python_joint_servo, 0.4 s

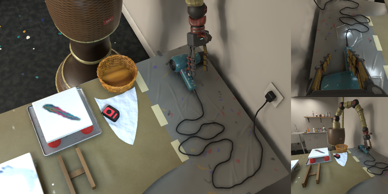R joints -27 36 47 76 87 -29 127, 671 173 76, 53 -28 -80, -26 -95 16, 63. Torso joints 317. Base. Camera 1131 -662 1370, -34 36 -87, 66 75 5
arm.servo_j([-0.470, 0.622, 0.815, 1.323, 1.516, -0.515, 2.214])
arm.gripper.move(0.063)
torso.move(0.317)
base.move(0.000, 0.000, 0.000)

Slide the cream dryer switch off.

arm.servo_j([-0.443, 0.650, 0.790, 1.301, 1.524, -0.495, 2.181])
